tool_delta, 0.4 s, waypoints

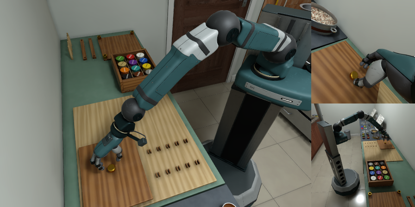R -161 673 390, 0 100 0, -90 0 -44, 46, tips 15 16 125, 24 77 126, 6 78 125. Base. Camera 767, 0 70 72, 100 -1 0

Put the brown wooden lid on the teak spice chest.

R500501549500500500499t500500500i500500500m500500500 B500500500
